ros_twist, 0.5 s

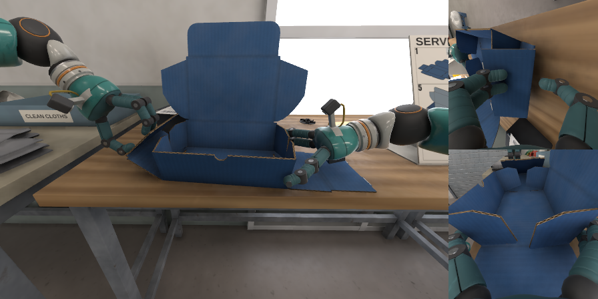R 513 -114 29, 11 94 -31, 99 -11 0, 126, tips 0 -94 132, 12 96 133, -12 92 135. L 523 162 58, -8 -65 -75, 10 75 -66, 47, tips 0 33 129, 12 -31 130, -12 -32 130. Base. Head -1 26. Camera 192 -2 199, 90 -1 -44, -2 -100 0

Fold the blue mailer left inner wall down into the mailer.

right_twist: {linear: {x: 0.000, y: 0.000, z: 0.000}, angular: {x: 0.00, y: 0.00, z: 0.00}}
right_gripper: {position: 0.126}
right_thumb: {thumb_x: 0.000, thumb_y: 0.000, thumb_z: 0.000}
right_index: {index_x: 0.000, index_y: 0.000, index_z: 0.000}
right_middle: {middle_x: 0.000, middle_y: 0.000, middle_z: 0.000}
left_twist: {linear: {x: -0.011, y: -0.079, z: 0.022}, angular: {x: -0.06, y: 0.02, z: 0.00}}
left_gripper: {position: 0.047}
left_thumb: {thumb_x: 0.000, thumb_y: 0.000, thumb_z: 0.000}
left_index: {index_x: 0.000, index_y: 0.001, index_z: 0.002}
left_middle: {middle_x: 0.000, middle_y: 0.000, middle_z: 0.000}
cmd_vel: {linear: {x: 0.000, y: 0.000}, angular: {z: 0.000}}
head: {pan: 0.00, tilt: 0.00}
